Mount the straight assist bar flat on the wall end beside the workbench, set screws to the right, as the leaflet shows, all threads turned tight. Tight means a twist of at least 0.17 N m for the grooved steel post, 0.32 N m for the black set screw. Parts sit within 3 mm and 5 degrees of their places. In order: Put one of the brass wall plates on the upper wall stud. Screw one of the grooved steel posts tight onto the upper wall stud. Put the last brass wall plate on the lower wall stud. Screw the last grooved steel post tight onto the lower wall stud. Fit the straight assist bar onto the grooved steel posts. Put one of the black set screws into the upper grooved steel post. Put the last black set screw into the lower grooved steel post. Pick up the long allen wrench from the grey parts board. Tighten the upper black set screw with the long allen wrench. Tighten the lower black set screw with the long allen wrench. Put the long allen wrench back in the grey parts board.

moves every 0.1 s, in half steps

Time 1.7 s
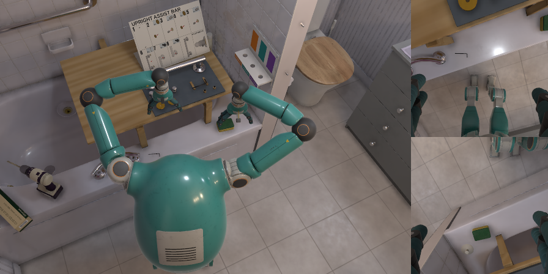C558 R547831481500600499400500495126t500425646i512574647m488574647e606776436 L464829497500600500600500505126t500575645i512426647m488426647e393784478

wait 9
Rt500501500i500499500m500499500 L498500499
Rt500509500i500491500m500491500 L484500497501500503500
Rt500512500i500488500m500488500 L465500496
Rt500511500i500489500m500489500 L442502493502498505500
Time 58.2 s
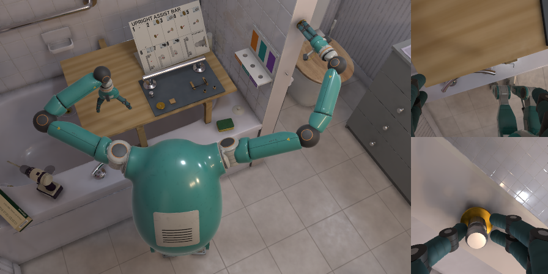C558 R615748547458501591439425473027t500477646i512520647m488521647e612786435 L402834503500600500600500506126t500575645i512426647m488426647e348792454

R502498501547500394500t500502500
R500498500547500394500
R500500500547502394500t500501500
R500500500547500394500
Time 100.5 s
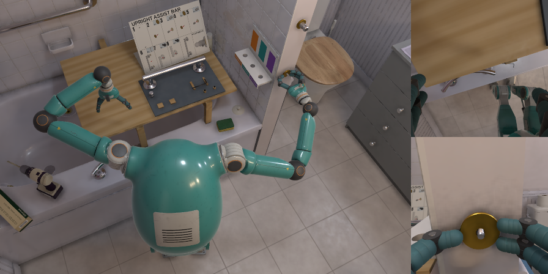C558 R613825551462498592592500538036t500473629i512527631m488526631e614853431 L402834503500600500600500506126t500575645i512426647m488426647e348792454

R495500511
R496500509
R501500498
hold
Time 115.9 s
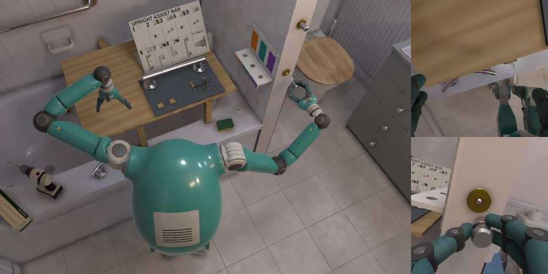C558 R623830535457500590586469541014t500485645i512515646m488516647e600873447 L402834503500600500600500506126t500575645i512426647m488426647e348792454

R481478514
R478476517
R481482518
R487490521
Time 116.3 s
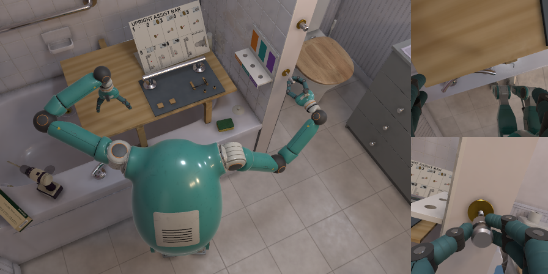C558 R619826538458500591586468540014t500485645i512515646m488516647e599873450 L402834503500600500600500506126t500575645i512426647m488426647e348792454

R490496520
R493498512
hold
R500500500
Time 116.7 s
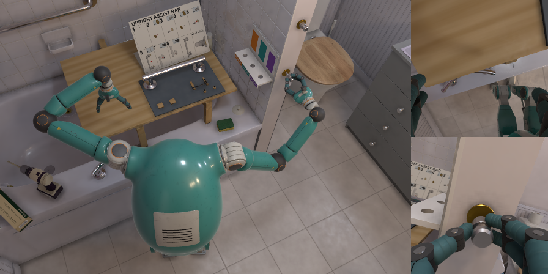C558 R617825541458500591586468540014t500485645i512515646m488516647e599873451 L402834503500600500600500506126t500575645i512426647m488426647e348792454

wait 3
R499500502
R498500506
R496500509
R496498509
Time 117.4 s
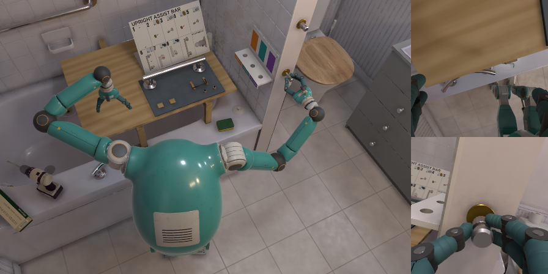C558 R617825542458500591586469540014t500485645i512515646m488516647e599873452 L402834503500600500600500506126t500575645i512426647m488426647e348792454

R496498509
R496500509
R494500508
R494500508
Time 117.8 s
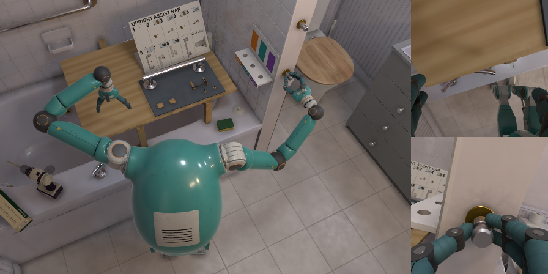C558 R616825544458500591586468540014t500485645i512515646m488516647e599872453 L402834503500600500600500506126t500575645i512426647m488426647e348792454

R496500509
R496500509
R500500500
hold
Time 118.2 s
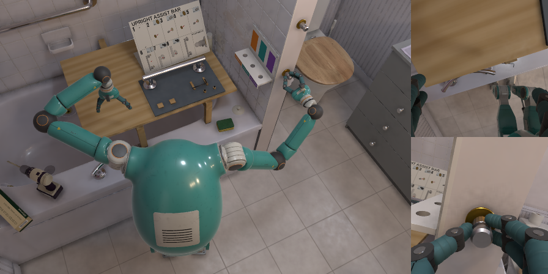C558 R616825545458500591586469540014t500485646i512515646m488516646e599872453 L402834503500600500600500506126t500575645i512426647m488426647e348792454

hold
hold
hold
hold
R500500500497500507500
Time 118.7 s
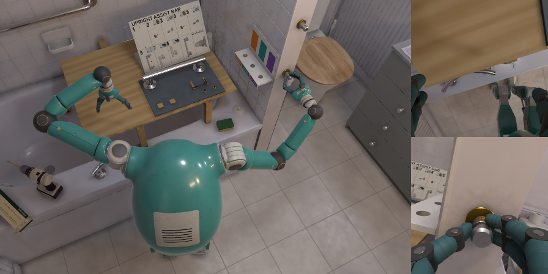C558 R616825545458500591586468540014t500485646i512515646m488516646e599872453 L402834503500600500600500506126t500575645i512426647m488426647e348792454

R499500502483500536500
R499500502470500566500
R499500502463500578500
R498502504462498580500
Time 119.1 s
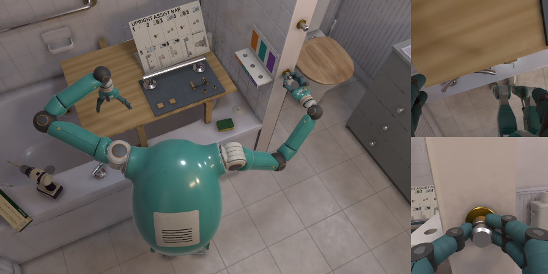C558 R616825545459500591590512541014t500485646i512515646m488516646e600872451 L402834503500600500600500506126t500575645i512426647m488426647e348792454

R499502502462498580500
R499502502462498580500
R498504504462498580500
R497504503461498581500
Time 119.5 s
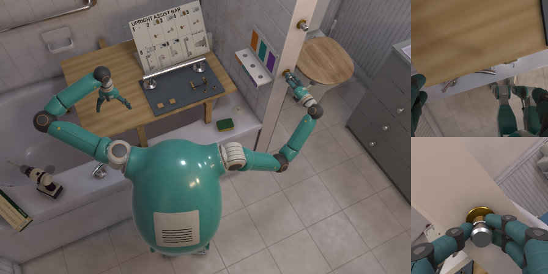C558 R616824545458500591570564532014t500485646i512515646m488516646e602870449 L402834503500600500600500506126t500575645i512426647m488426647e348792454

R497504501461498581500
R497504501462498580500
R497504503462498580500
R495504502461498581500
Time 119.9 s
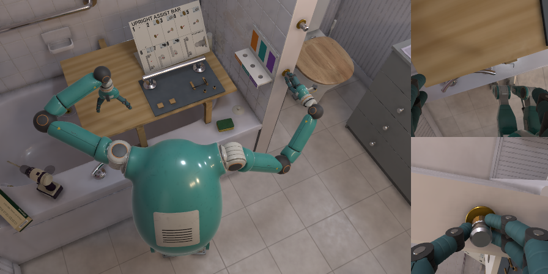C558 R616824545458500591512599505014t500484646i512515646m488515646e604869446 L402834503500600500600500506126t500575645i512426647m488426647e348792454

R495504502461498581500
R495504502462496580500
R495504502462496580500
R493504501462498580500
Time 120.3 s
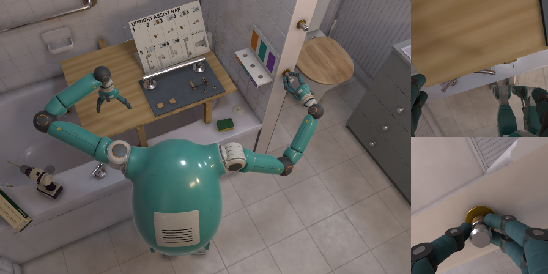C558 R616824545458500591461590482014t500484646i512514646m488515646e606867443 L402834503500600500600500506126t500575645i512426647m488426647e348792454

R493502501462498580500
R493502501462496580500
R493502501462496580500
R493502501462498580500
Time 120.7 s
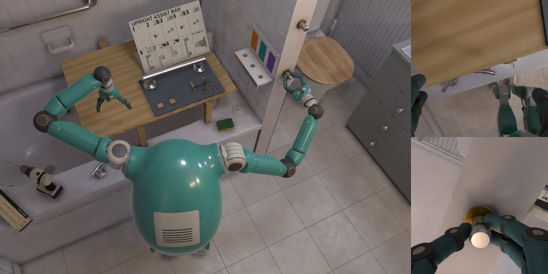C558 R616825545458500591416537461014t500483646i512514645m488515646e608864439 L402834503500600500600500506126t500575645i512426647m488426647e348792454

R493500501462498580500
R493500501462496580500
R493500501462496580500
R493500501462498580500
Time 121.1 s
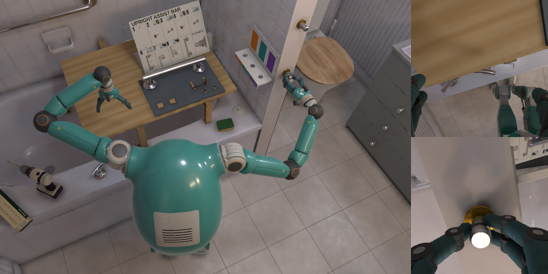C558 R616825545458500591413473460014t500484646i512514645m488515646e611860435 L402834503500600500600500506126t500575645i512426647m488426647e348792454

R493500501462498580500
R493498501464496580500
R493498501464496580500
R493498501462498580500
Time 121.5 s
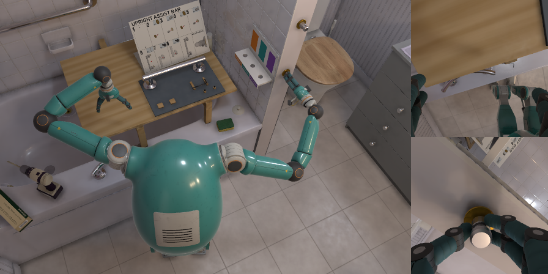C558 R616825545458499591446420475014t500484646i512514645m488515646e614855430 L402834503500600500600500506126t500575645i512426647m488426647e348792454

R493498501462498580500t500518492i500490497
R495498502464498580500
R495498502464498580500
R495498502464498580500
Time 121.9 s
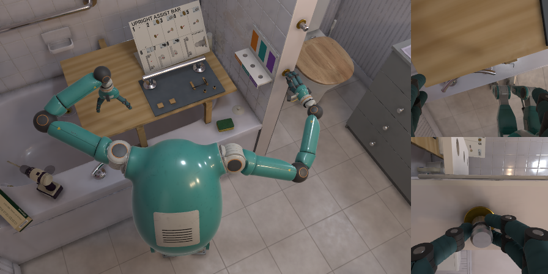C558 R616825545459500591502400501014t500484645i512514646m488515647e616848426 L402834503500600500600500506126t500575645i512426647m488426647e348792454

R495498502464498580500
R497498503472498562500
R497498503485498531500
hold
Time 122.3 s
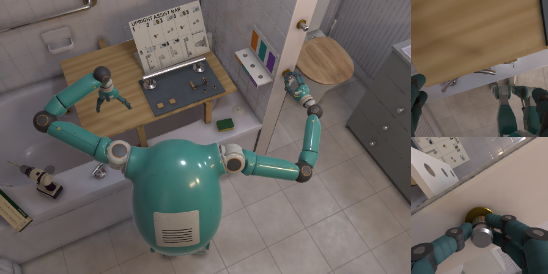C558 R616825545458500591544412520014t500484645i512515646m488515647e618842423 L402834503500600500600500506126t500575645i512426647m488426647e348792454

hold
R500500500500500500500
hold
R499500502
hold
R500500500
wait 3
Rt500516493
Rt500508497i500494498m500494498
Rt500499500i500501500m500501500
Rt500498500i500502500m500502500
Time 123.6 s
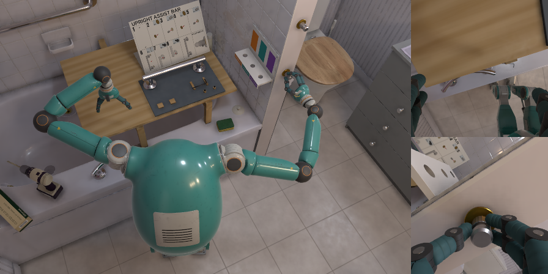C558 R616825545458500591544413520017t500482646i512516647m488517647e618842423 L402834503500600500600500506126t500575645i512426647m488426647e348792454

Rt500497500i500503500m500503500
Rt500497500i500504500m500503500
Rt500497500i500504500m500504500
Rt500497500m500502500
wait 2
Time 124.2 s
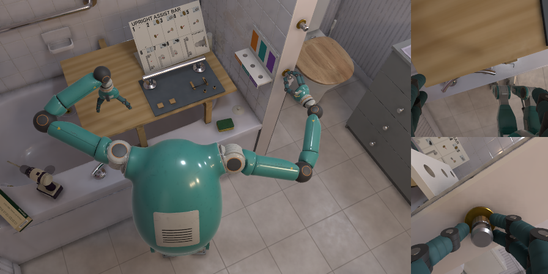C558 R616825545458500591544413520025t500478646i512521647m488521647e618842423 L402834503500600500600500506126t500575645i512426647m488426647e348792454

hold
R499500502513500473500
R499500502534500430500
R499500502546502402500
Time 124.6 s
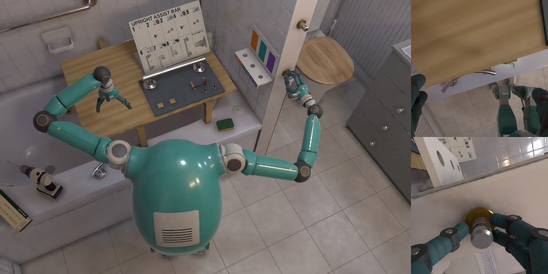C558 R616825545458499591512401505026t500478646i512521647m488521647e617845424 L402834503500600500600500506126t500575645i512426647m488426647e348792454

R500498500549502395500
R500498500549502395500e485544526
R502500501549502395500
R502500501549504395500
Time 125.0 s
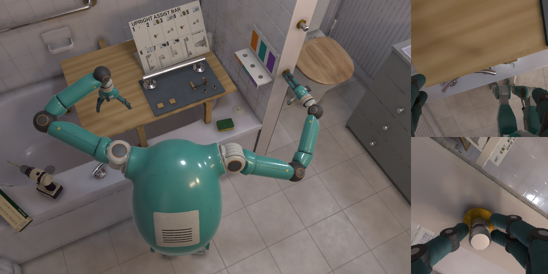C558 R616825545458500591439426472026t500478646i512521647m488521647e614854429 L402834503500600500600500506126t500575645i512426647m488426647e348792454

R502500501549504393500
R500498500549502393500
R500498500549502395500
R502498501549502395500
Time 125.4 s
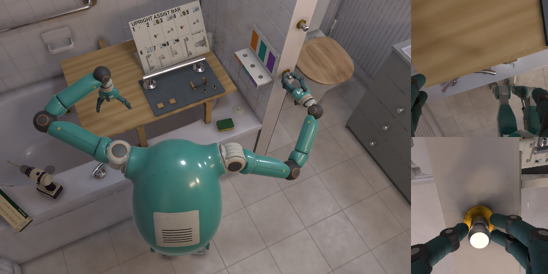C558 R616825545458500591409504458026t500478646i512521647m488521647e611860434 L402834503500600500600500506126t500575645i512426647m488426647e348792454

R500500500549502395500e484526528
R500498500549502395500
R500498500549502393500
R500498500549502393500
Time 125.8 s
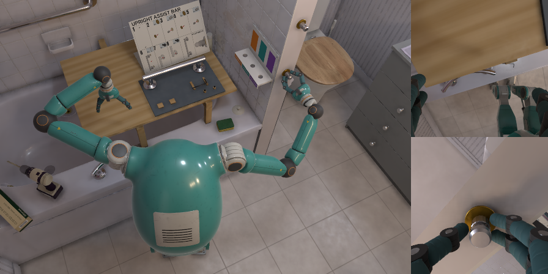C558 R616825546458500591437572471026t500478646i512521647m488521647e608865440 L402834503500600500600500506126t500575645i512426647m488426647e348792454

R498500499549502395500
R498500499549502395500
R498498499549502393500e484514522
R498500499549502393500
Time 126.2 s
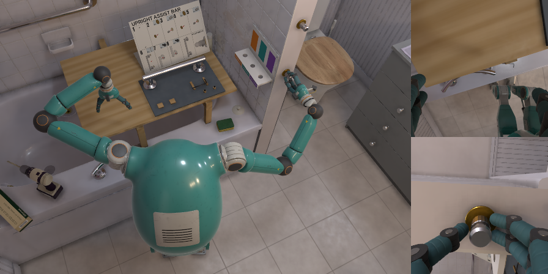C558 R616824545458500591519598509026t500478646i512521647m488521647e605868444 L402834503500600500600500506126t500575645i512426647m488426647e348792454

R498500499549502395500
R501500498549502395500
R501500498549502395500
R500502500549502395500e489512517
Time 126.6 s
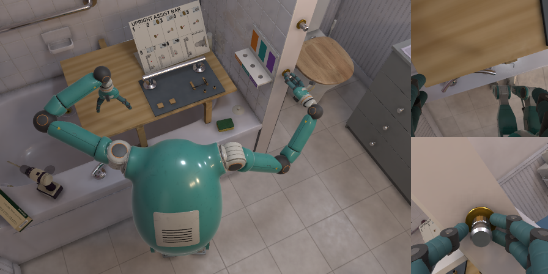C558 R616825545459500591580547536026t500478646i512521647m488521647e603870446 L402834503500600500600500506126t500575645i512426647m488426647e348792454

R497500501551502394500
R500500500551502394500
R500500500549502395500
R500502500535502421500
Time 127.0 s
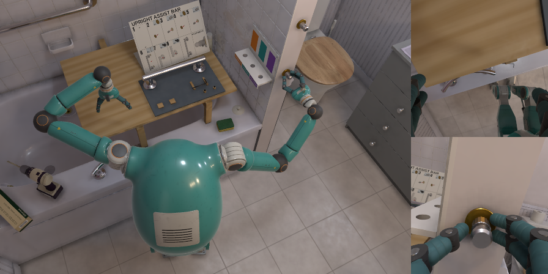C558 R616825545458499591585465539026t500478646i512521647m488521647e601871449 L402834503500600500600500506126t500575645i512426647m488426647e348792454

R500502500517502464500
R500500500504500491500
hold
Rt500501500i500499500m500498500
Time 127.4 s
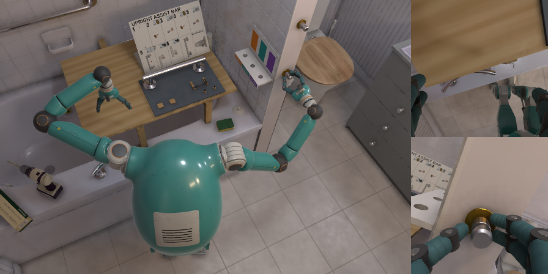C558 R616825545458500591582456537026t500478646i512521647m488521647e601871450 L402834503500600500600500506126t500575645i512426647m488426647e348792454

Rt500506500i500495500m500494500
hold
Rt500506500i500495500m500494500
Rt500501500i500495500m500499500
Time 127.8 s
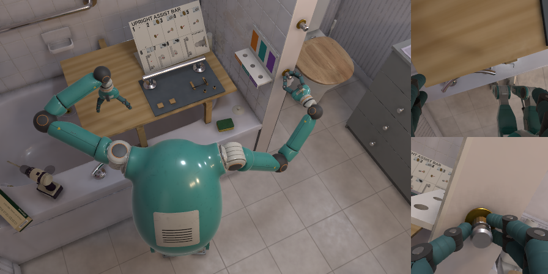C558 R616825545458500591582457537017t500482646i512516647m488517648e601871450 L402834503500600500600500506126t500575645i512426647m488426647e348792454

Ri500495500m500500499
Ri500498500
Rt500510496i500495498m500491497
Rt500516494i500491496m500487496
R500500500488500528500t500514494i500492496
R500500500469498569500t500515494i500491496m500487496e501498498
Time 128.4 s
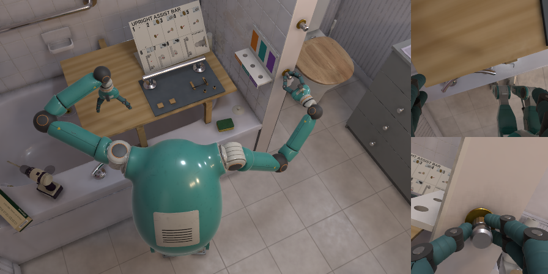C558 R616825545458500591583459538014t500484646i512514646m488517647e601871449 L402834503500600500600500506126t500575645i512426647m488426647e348792454

R500500500455498596500
R500500500451498605500
R500500500451498607500e506494490
R502500501451496607500t500516494i500489496m500486495
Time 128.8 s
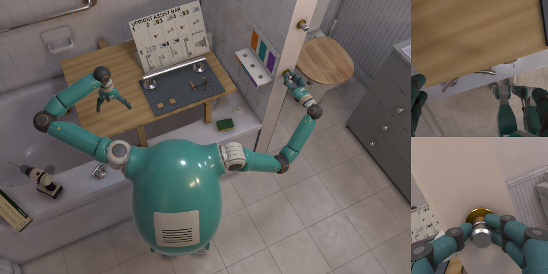C558 R616824545459499591582544537014t500484645i512514646m488517647e602870447 L402834503500600500600500506126t500575645i512426647m488426647e348792454

R500502500451496607500t500517492i500488495m500484494
R500502500451498607500t500519491i500487494m500483493e511492485
R500502500450498605500
R500502500451496605500i500487495m500484494
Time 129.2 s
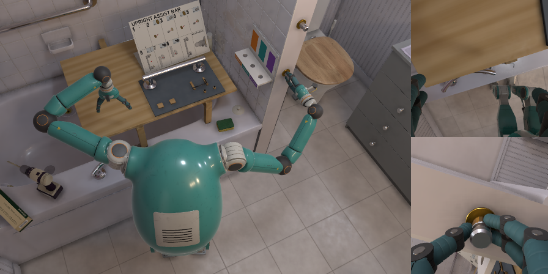C558 R616824546459500591522597510013t500484645i512513646m488516647e605868444 L402834503500600500600500506126t500575645i512426647m488426647e348792454

R498502499451498607500e509492484
R498502499451498607500
R498502499451496607500
R498500499451496607500
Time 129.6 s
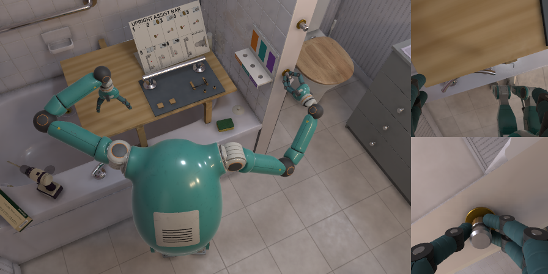C558 R617825546459500591446580475013t500484646i512512646m488516647e607865441 L402834503500600500600500506126t500575645i512426647m488426647e348792454

R496500498451498605500e513486479
R496500498451498605500
R496500498451498605500
R496500498451498607500
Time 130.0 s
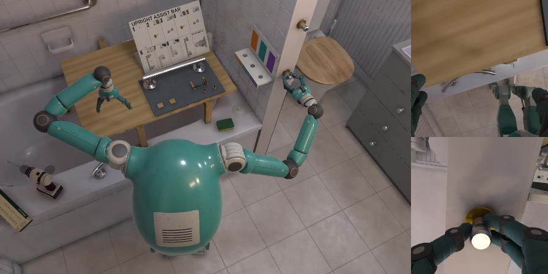C558 R616825546459500591409507459013t500484645i512512646m488516647e610862436 L402834503500600500600500506126t500575645i512426647m488426647e348792454

R496498498451498607500e513476479
R498498499451496605500
R498498499453498606500
R498498499451498605500t500517492i500491496m500486495
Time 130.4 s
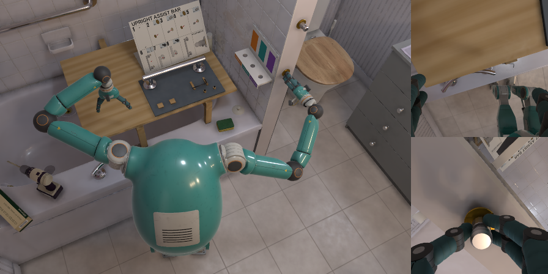C558 R616825546458500591430436468013t500484645i512513646m488516647e613856431 L402834503500600500600500506126t500575645i512426647m488426647e348792454

R498498499451498607500t500514494i500493497m500488496
R497498501451498607500t500516493i500491496m500487495
R497498501451498605500t500518492i500489496m500485494e513462479
R497498501451498605500t500520491i500488495m500484494
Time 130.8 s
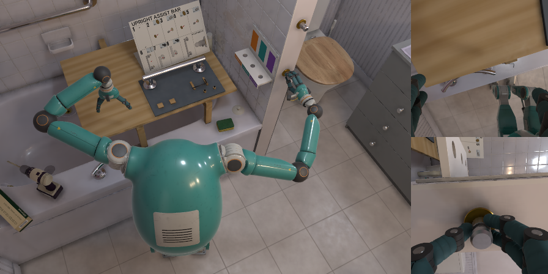C558 R616825545458500591510401505013t500484645i512513646m488516647e617847426 L402834503500600500600500506126t500575645i512426647m488426647e348792454

R499498502465498579500
R500500500485500537500
Rt500517493i500490496m500486495
R499500502500500500500t500519492i500489496m500484494
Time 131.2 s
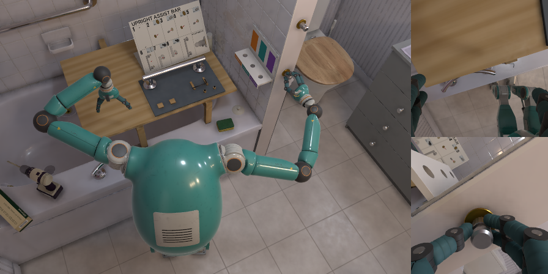C558 R615825545458499591544413520013t500484645i512513646m488516647e618843424 L402834503500600500600500506126t500575645i512426647m488426647e348792454

Rt500513495i500493498m500488496
Rt500506498i500496499m500494499
Rt500499500i500500499m500500501
Rt500499500i500501500m500501500
Rt500498500i500503500m500503500
Rt500497500i500504500m500504499
Rt500496499i500504500m500504499
